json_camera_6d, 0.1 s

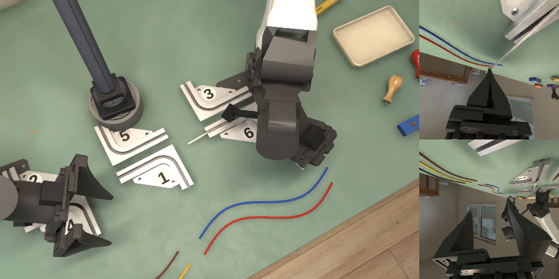R -171 131 660, 87 18 46, -8 -86 50, 75. L 153 34 740, 47 62 63, 64 -73 24, 0. Camera 763, 0 -31 -95
{"right": {"position": [-0.171, 0.131, 0.660], "rotation": [-0.487, 0.467, 0.738, -0.078, -0.865, 0.496], "gripper": 0.075}, "left": {"position": [0.153, 0.034, 0.740], "rotation": [-0.607, -0.285, 0.742, 0.639, -0.730, 0.242], "gripper": 0.000}}

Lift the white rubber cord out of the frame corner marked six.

{"right": {"position": [-0.171, 0.131, 0.660], "rotation": [-0.487, 0.467, 0.738, -0.078, -0.865, 0.496], "gripper": 0.075}, "left": {"position": [0.153, 0.025, 0.702], "rotation": [-0.593, -0.285, 0.753, 0.655, -0.714, 0.246], "gripper": 0.000}}
